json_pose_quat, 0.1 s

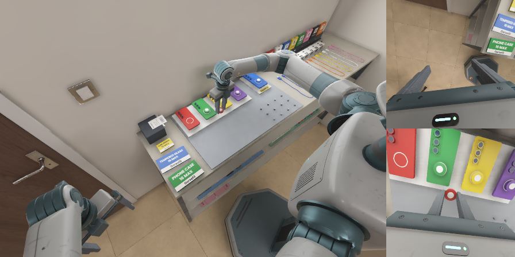R 578 -231 84, -1 0 -100, -27 -96 0, 36. L 541 482 252, 0 0 -100, 0 -100 0, 128. Base. Camera 270 375 866, 38 -43 -82, -81 -59 -6
{"right": {"position": [0.578, -0.231, 0.084], "rotation": [0.000, 0.991, -0.135, -0.004], "gripper": 0.036}, "left": {"position": [0.541, 0.482, 0.252], "rotation": [0.000, 1.000, 0.000, -0.001], "gripper": 0.128}, "base": [0.000, 0.000, 0.000]}

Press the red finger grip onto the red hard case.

{"right": {"position": [0.628, -0.173, 0.082], "rotation": [-0.001, 0.989, -0.150, 0.000], "gripper": 0.025}}
